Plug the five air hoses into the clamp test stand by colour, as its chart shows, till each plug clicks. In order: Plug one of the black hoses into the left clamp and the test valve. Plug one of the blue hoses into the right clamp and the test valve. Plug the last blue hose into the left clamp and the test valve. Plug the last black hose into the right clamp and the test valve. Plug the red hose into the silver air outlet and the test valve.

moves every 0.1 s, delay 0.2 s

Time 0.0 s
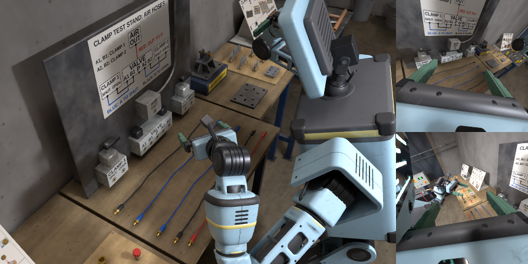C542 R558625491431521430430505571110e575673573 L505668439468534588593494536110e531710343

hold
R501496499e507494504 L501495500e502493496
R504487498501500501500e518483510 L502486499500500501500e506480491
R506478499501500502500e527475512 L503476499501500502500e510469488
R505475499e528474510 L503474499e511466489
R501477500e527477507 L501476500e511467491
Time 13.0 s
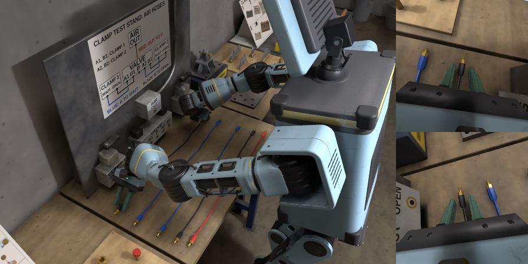C542 R514768576536575556584500446029e565695547 L433768445465575443415500552030e491698416

hold
R500500501500500500471 L500500500500500500470
hold
hold
hold
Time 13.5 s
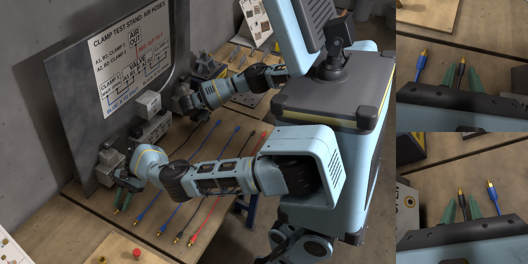C542 R514768576536575556585500447025e565695546 L433768445465574443415500553029e491698416

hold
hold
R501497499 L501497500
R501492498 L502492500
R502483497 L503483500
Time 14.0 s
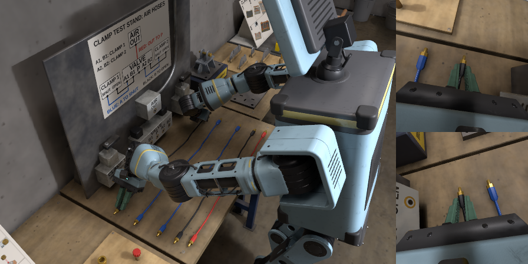C542 R514768576536575556585500447014e565695546 L433768445465574443415500553014e491698416

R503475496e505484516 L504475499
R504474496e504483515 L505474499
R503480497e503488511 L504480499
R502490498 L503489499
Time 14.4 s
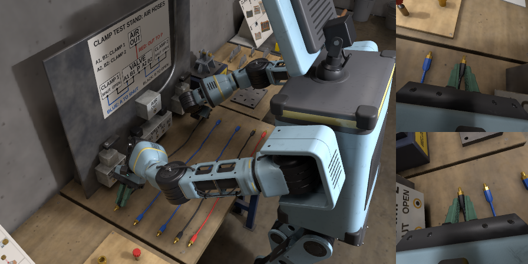C542 R515762575535575556585500447015e566691551 L435762445465575443415500553014e489695412

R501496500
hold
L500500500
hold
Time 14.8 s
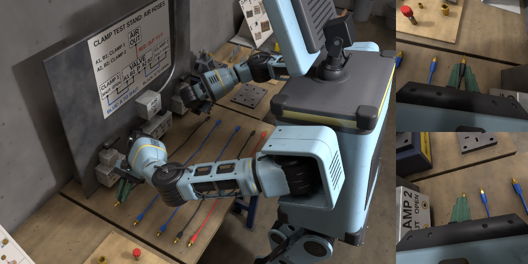C542 R516756574536575556585500447000e568688555 L436756445465575443415500552014e487693409

R499499499500500500507
R498498499
R497495500500500500518
R496492500
R495490500500500500513
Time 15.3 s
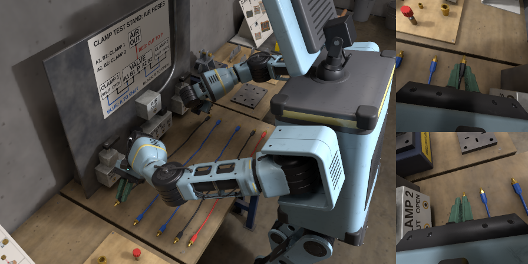C542 R515756574536575556584500446004e567687554 L436756445465575443415500552014e487693409

R495490499
R496491499500500500506
R497494500
R498496500
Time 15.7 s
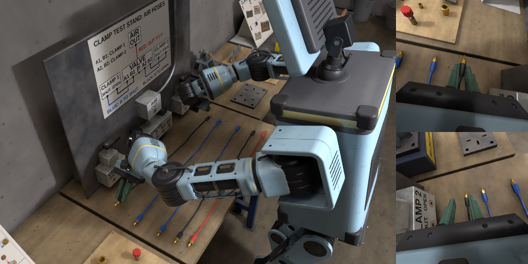C542 R513752574536575556584500447031e566686554 L436756445465575443415500552014e487693409

hold
hold
hold
R502505500500501500503
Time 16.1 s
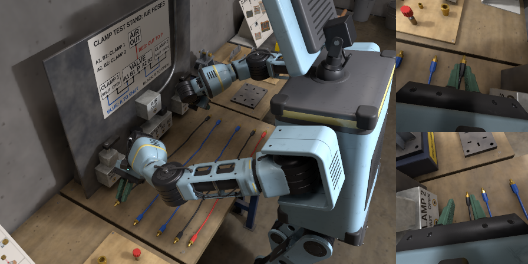C542 R512750573535575556585500447037e566685554 L436756445465575443415500552014e487693409

R503511500500503500495
R506519501500504500500
R507525501500505500492
R507527501500504500500
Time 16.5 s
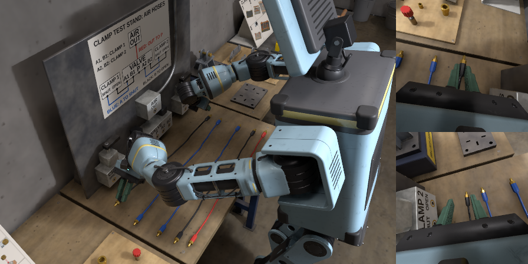C542 R513752573537575555583500445039e565686553 L436756445465575443415500552014e487693409

R504524501500502500500
R503520501500501500500
R502517501
R501513502500500500503
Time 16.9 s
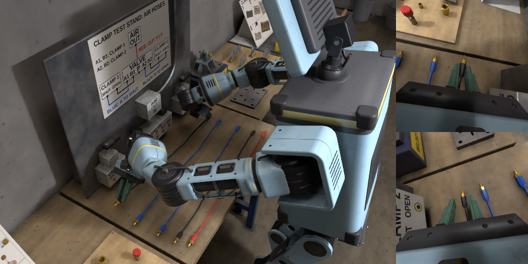C542 R516763574540575553580500440031e565692549 L436756445465575443415500552014e487693409

R500509500
R500503500500500500496
hold
R500500500500500501467
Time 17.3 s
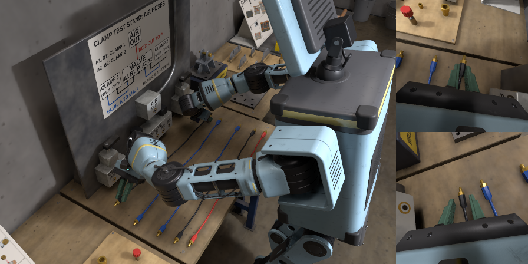C542 R516768574540575553580500440034e564695546 L436756445465575443415500552014e487693409

hold
R500500501500500500500
hold
R500499500
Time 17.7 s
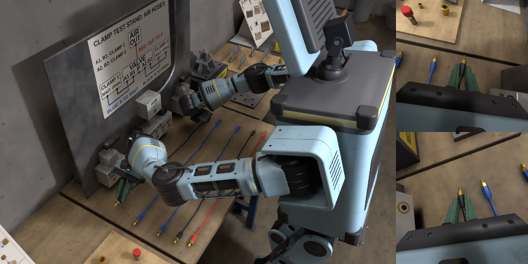C542 R516769574540575553580500440014e565695546 L436756445465575443415500552014e487693409

R501494499
R502488498
R503479497
R503474496e505484517
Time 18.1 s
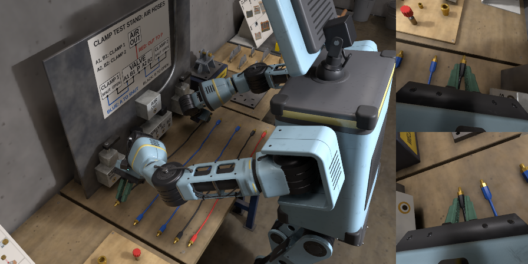C542 R516768574540575553580500440014e565695547 L436756445465575443415500552014e487693409

R503477496
R503484497
R501492499
hold
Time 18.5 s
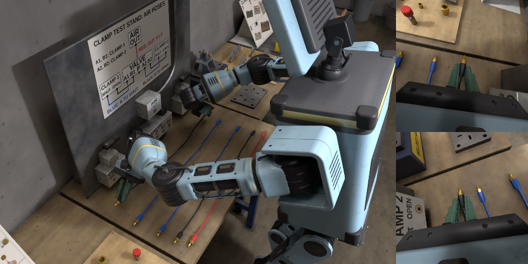C542 R518758573539575553580500440014e567689554 L436756445465575443415500552014e487693409

hold
hold
hold
R504499497500498500500 L505499498500502500500
